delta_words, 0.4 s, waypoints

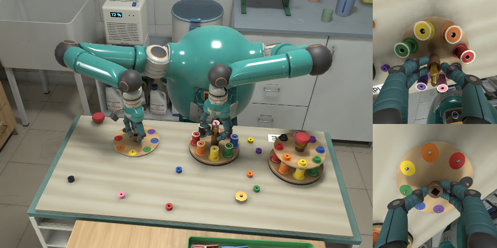R -170 884 956, -1 100 0, -57 0 82, 21, tips 0 -20 145, 12 18 146, -12 17 146. L 106 843 925, 0 100 0, -91 0 42, 21, tips 0 20 145, 12 -19 146, -12 -19 146. Base. Camera 920, 1 65 76, 100 -1 0

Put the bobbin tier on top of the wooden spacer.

R right 25 up 22 near 4 tipaway 0 close 15t500518492i500485494m500487495 L up 7 open 12t500506500i500495500m500495500 B500500500
